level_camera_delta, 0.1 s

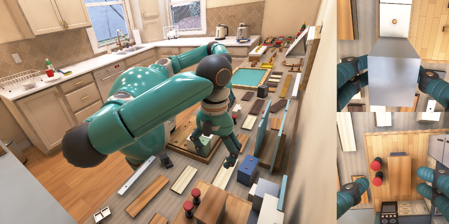R 78 359 347, 1 100 0, 82 0 -58, 59, tips 0 -38 145, 12 37 146, -12 38 146. L 224 474 810, 0 100 0, -82 0 58, 43, tips 0 30 145, 12 -30 146, -12 -30 146. Base. Camera 639, -7 51 86, 99 13 0

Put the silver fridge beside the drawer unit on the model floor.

R500500500500500500501t500500500i500500500m500500500 L500505500500500500485t500488497i500508498m500510498
